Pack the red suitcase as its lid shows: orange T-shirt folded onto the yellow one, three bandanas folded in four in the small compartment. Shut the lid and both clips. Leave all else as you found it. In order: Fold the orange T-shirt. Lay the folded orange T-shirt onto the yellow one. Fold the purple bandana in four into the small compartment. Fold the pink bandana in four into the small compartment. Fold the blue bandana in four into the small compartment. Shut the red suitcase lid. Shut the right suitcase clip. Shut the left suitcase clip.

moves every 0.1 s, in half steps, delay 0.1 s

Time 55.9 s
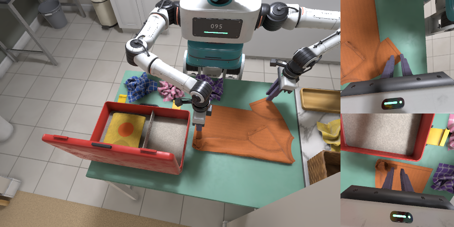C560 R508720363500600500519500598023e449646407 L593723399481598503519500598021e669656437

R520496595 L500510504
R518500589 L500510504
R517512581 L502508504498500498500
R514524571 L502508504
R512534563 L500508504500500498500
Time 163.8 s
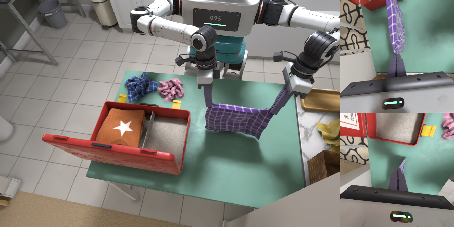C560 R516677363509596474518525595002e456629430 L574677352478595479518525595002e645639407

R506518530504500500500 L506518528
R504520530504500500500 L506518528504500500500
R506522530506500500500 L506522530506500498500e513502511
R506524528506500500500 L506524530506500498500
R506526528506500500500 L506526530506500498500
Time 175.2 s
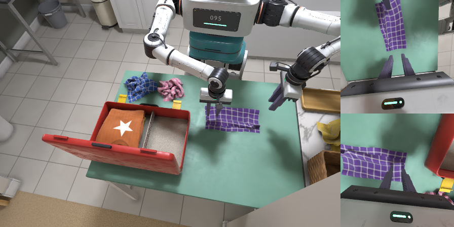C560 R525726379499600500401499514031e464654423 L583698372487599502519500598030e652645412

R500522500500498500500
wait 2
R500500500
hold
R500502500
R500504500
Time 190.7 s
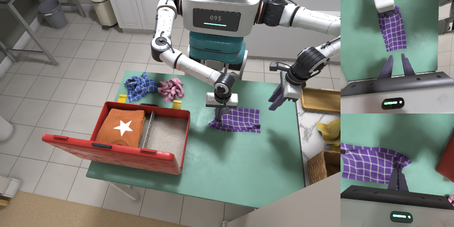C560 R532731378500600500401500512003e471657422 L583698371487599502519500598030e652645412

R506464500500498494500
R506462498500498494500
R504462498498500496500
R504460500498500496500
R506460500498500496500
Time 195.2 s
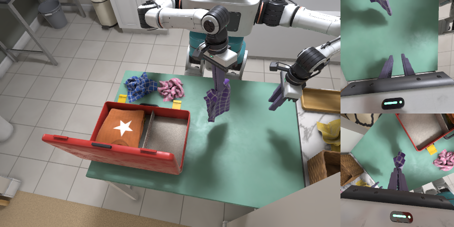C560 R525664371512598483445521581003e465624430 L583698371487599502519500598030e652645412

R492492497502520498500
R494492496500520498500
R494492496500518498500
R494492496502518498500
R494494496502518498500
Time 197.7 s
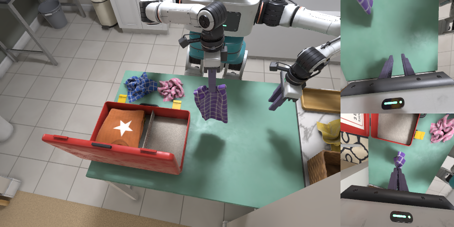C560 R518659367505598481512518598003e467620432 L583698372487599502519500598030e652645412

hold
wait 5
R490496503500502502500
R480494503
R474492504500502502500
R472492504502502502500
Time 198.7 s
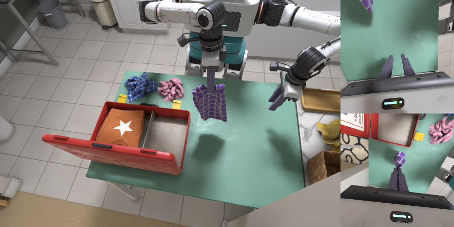C560 R516659367504598481513518598003e466619432 L583698372487599502519500598030e652645412

R472490504502502504500
R470490504500502504500
R468492504500502504500
R466494504500502504500
R466496504502504504500
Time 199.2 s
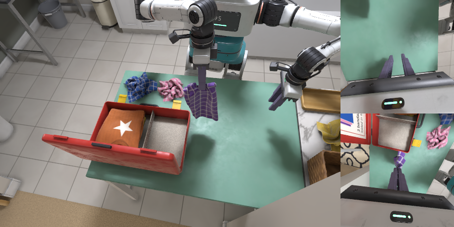C560 R508656368501598482514518597003e462618434 L583698372487599502519500598030e652645412

R466496504502504504500
R464498504
R462498506502502504500
R458500507
R458500507502502502500
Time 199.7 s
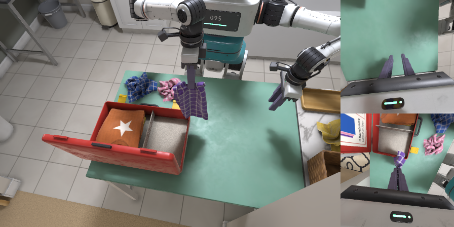C560 R498655370498599483515517597003e457618435 L583698372487599502519500598030e652645412

R456502507502502502500e475496514
R456502507502502504500e479488517
R458500509502502504500e479486519
R458498507502504502500e481490515
R460500506502504502500
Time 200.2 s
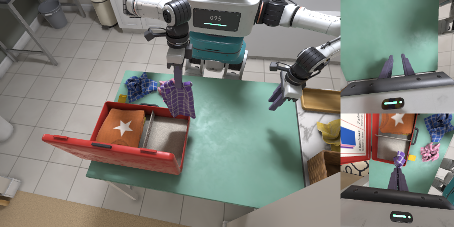C560 R487656371495599485516516597003e450616439 L583698372487599502519500598030e652645412

R462502506502502504500
R468502504502502504500
R474504504502502502500
R478514503502500502500
R478524503502500500500
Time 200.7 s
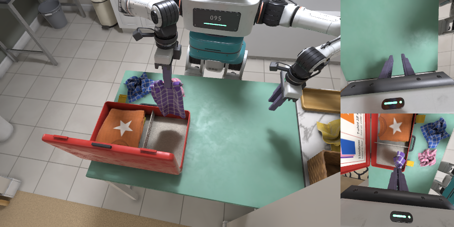C560 R477656373492599487518514597003e446616441 L583698372487599502519500598030e652645412

R482534501
R488540501504500500500
R494538500
R500534500
R500530498
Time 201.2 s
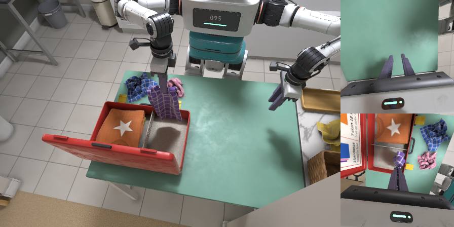C560 R473665373492599489518512598003e441620442 L583698371487599502519500598030e652645412

R500530498
R500530498502502498500
R500528498
R500526498502500500500
R500524500
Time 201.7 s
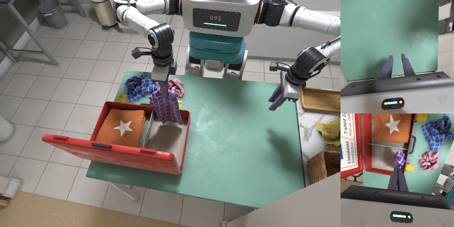C560 R473673373493599490519511598003e439624441 L583698371487599502519500598030e652645412

R500514500
hold
hold
hold
hold
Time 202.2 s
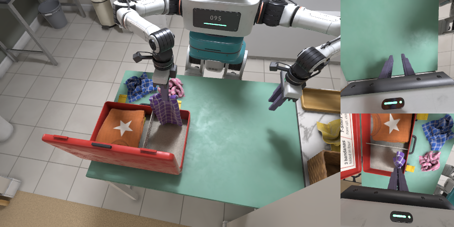C560 R473676373493599491518511598003e438626441 L583698372487599502519500598030e652645412

hold
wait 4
R500500498
R499504490
R497506482498500500500
R495508476
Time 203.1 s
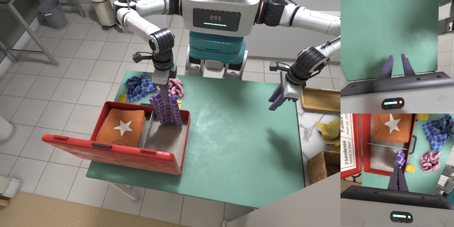C560 R473677372493599491518511598003e439626440 L583698372487599502519500598030e652645412

R494510474496500500500
R494512472496500500500
R494512472496500500500
R496514472496500500500
R496516472494500500500
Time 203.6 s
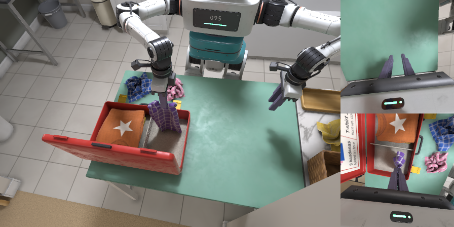C560 R472679365493599488518513597003e442628437 L583698372487599502519500598030e652645412

R494518472494500500500
R494520472494500502500
R494524472494500502500
R496526472494500500500
R494526470494500500500
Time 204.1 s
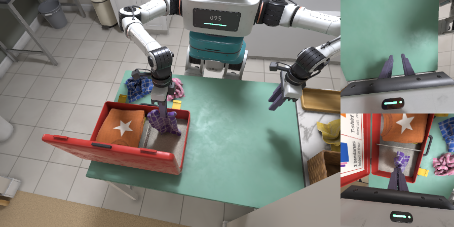C560 R471685357491598483518518597003e444631435 L583698372487599502519500598030e652645412

R494526472494500500500
R494526472494500500500
R496526470494500500500
R496526470494500502500
R494526472494500502500
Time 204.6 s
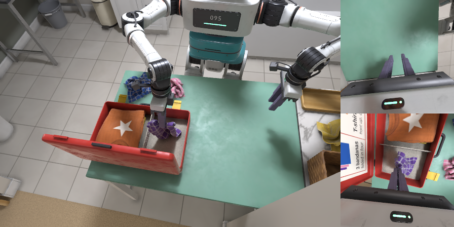C560 R469692349491597478518523596003e445635432 L583698372487599502519500598030e652645412

R494524472494500500500
R496524472494500500500
R494524472494500500500
R494522472494500500500
R496522472494500500500
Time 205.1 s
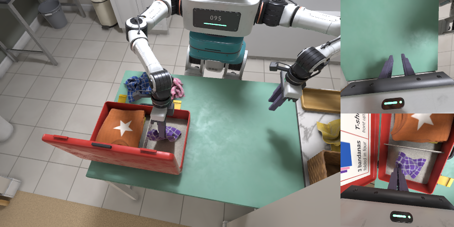C560 R468699342490596474517528595003e448640430 L583698371487599502519500598030e652645412

R496522474494500500500
R496522474494500500500
R497520476494500500500
R497518478494500500500
R495518480494500500500
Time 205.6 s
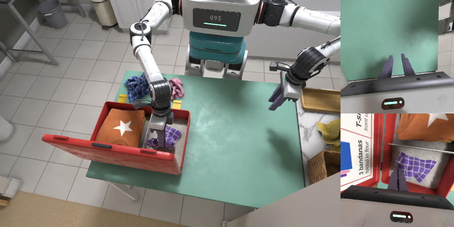C560 R467705335490595469517532593003e452644428 L583698372487599502519500598030e652645412

R497518480
R497514482496500500500
R499508490
hold
hold
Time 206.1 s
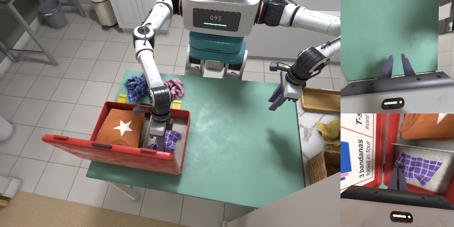C560 R466709330490593466517536592003e454647426 L583698371487599502519500598030e652645412

hold
hold
R503492510502500498500
R503486520504500498500
R504482526506500498500
R506480530508500496500
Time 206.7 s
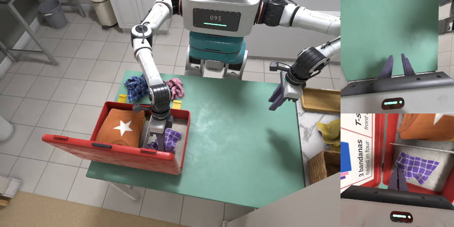C560 R466707333491594467517534593003e452646427 L583698372487599502519500598030e652645412

R506478532508502496500
R508478536508500496500
R506476536510500495500
R506474536510500495500
R506474536508500496500
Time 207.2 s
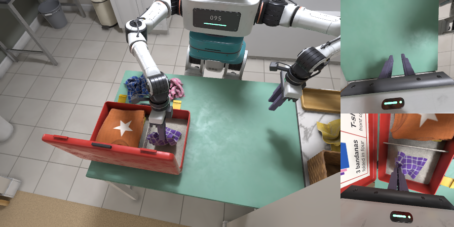C560 R468701342495596474518526595003e447642430 L583698372487599502519500598030e652645412

R506474538506500496500
R506474538506500496500
R508476536506500496500
R506476536506500496500e485480513
R506476534506500496500
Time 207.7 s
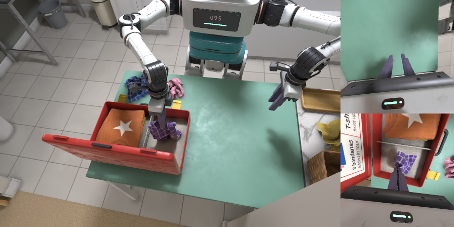C560 R470694352499598479519521596003e441638434 L583698372487599502519500598030e652645412

R506478532506500496500
R506480530506500496500
R506480528
R503482524504500498500
R503490514
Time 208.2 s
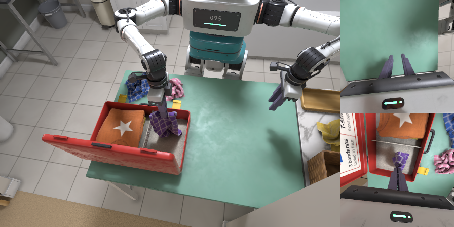C560 R471688360502598483519517597003e437634438 L583698372487599502519500598030e652645412

hold
hold
hold
hold
hold
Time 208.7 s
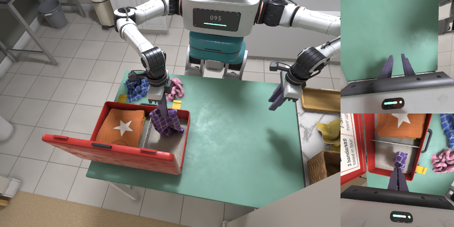C560 R472687361502599484519515597003e437633438 L583698372487599502519500598030e652645412

hold
hold
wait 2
R500506494498500500500
R497512488496500500500
R497518486494500502500
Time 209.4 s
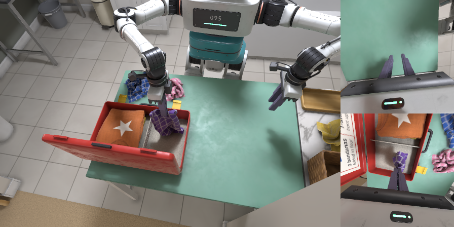C560 R472688361502599483519516597003e437633438 L583698372487599502519500598030e652645412

R497518484492500502500
R497520484492500502500
R497520482494500502500
R497522480494500504500
R499522480492500504500
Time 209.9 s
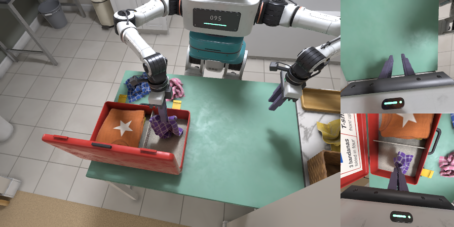C560 R471693356500597478519522596003e436636438 L583698372487599502519500598030e652645412

R497522480492502504500
R495522478492502502500
R497524476492500502500
R497524478492500502500
R497522478494500502500
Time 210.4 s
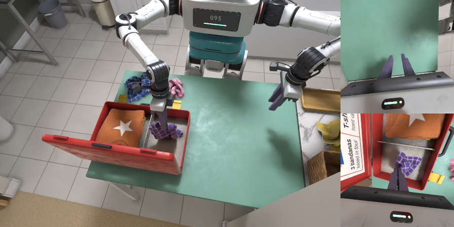C560 R470699351497596471518529594003e437639436 L583698372487599502519500598030e652645412

R497522478496500502500
R497522478496500502500
R497520478494500500500
R497518478494500500500
R497518480496500502500
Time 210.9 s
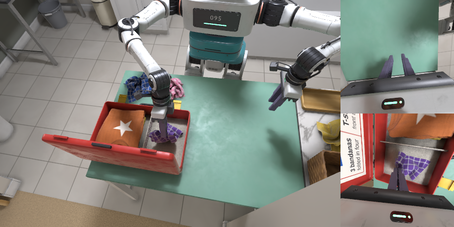C560 R469705345495594467517533593003e439642434 L583698371487599502519500598030e652645412

R497518480496502502500
R499516480496502502500
R497516482496500502500
R497514486
R498508492498500500500
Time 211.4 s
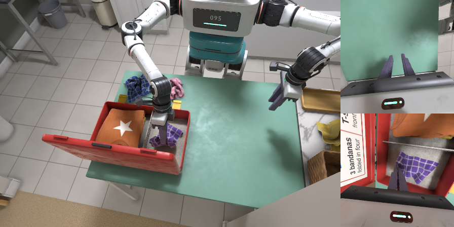C560 R468710339493593464517537591003e442645432 L583698372487599502519500598030e652645412

hold
hold
R503486510502500500500
R505472522504500498500
R506464526504500498500
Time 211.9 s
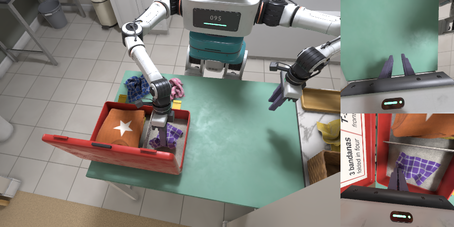C560 R468710339493593464517537591003e442645432 L583698371487599502519500598030e652645412

R506466526506500500500
R505464524506500500500
R505464524506500498500
R503462524506502498500
R503462524506502500500
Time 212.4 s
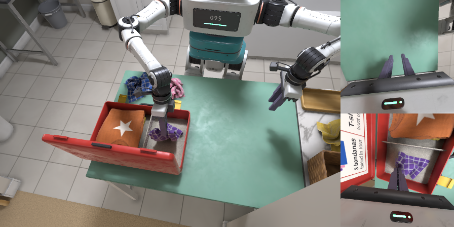C560 R470700346494594468517533593003e439640435 L583698372487599502519500598030e652645412

R505460522506500500500
R505458522
R503458520506500498500
R503456518
R505454516504500500500
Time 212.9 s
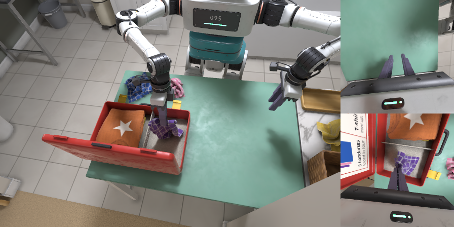C560 R471689352495596472518528594003e439634436 L583698372487599502519500598030e652645412

R505450516
R505448516
R505444514
R507442514e512466507
R509442513
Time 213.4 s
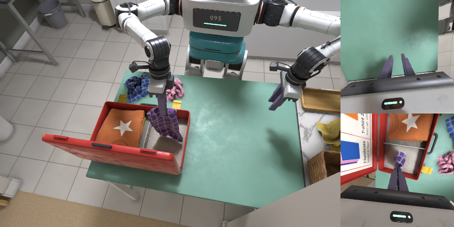C560 R472675356495596474518527595003e440628438 L583698372487599502519500598030e652645412

R509444511
R508450507
R508458503
R510466501
R522472497498500498500
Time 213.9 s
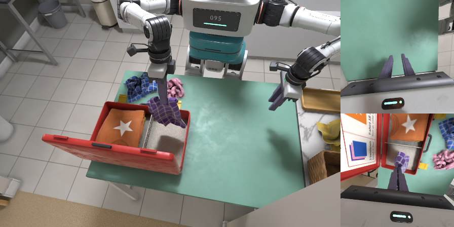C560 R474661359495596474518526595003e445621439 L583698372487599502519500598030e652645412

R534476492498500496500
R547480487496500496500
R557484484496500496500
R563488482496500496500
R563492482496500496500
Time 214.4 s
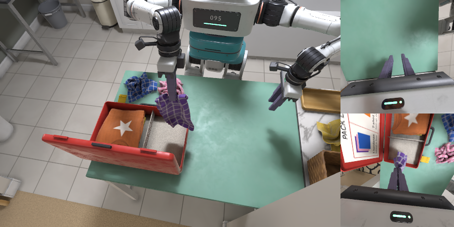C560 R484655357498596472518528594003e453618437 L583698372487599502519500598030e652645412

R561498482496500496500
R559502482496500496500
R559510480498500496500
R559514478498500494500
R557518480
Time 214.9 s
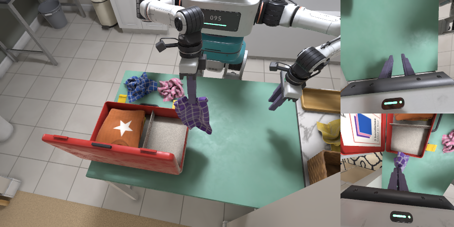C560 R501655352501595469519530594003e465618433 L583698372487599502519500598030e652645412

R553520483498498496500
R545524487498498496500
R533524490498500496500
R518516495
hold
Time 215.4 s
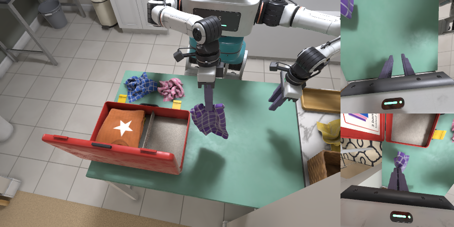C560 R514660348505595468520530593003e474621430 L583698372487599502519500598030e652645412

hold
hold
hold
hold
R500502500
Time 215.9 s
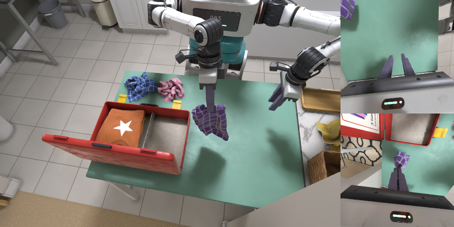C560 R515661348506595468520530593003e474622429 L583698372487599502519500598030e652645412

R508520500502500500500
R516542499502500502500
R520558501504500504500
R518562505
R513558509504500502500
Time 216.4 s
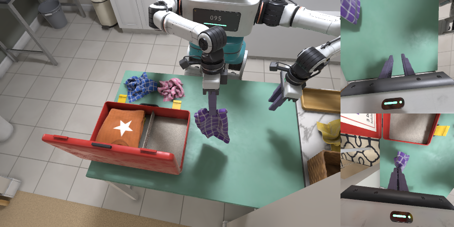C560 R518669348504595470519529594003e474625428 L583698372487599502519500598030e652645412

R507554514504500502500
R505550520506500502500
R506546526506500502500
R506542534508500501500
R506542540508502501500
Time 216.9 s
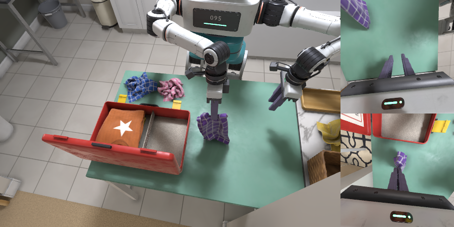C560 R520683352502596474518525595003e471630426 L583698371487599502519500598030e652645412

R509540544508502501500
R509538546506500502500
R509538546508500501500e484502503
R509538544508500501500
R509538542506500500500
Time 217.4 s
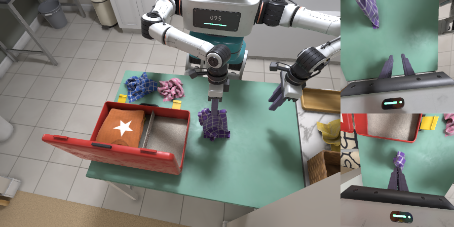C560 R522694364500598480519520596003e465632426 L583698372487599502519500598030e652645412

R508540540506500500500
R506540536506500500500
R508540536506500502500
R508542536506500502500
R508540536506500500500
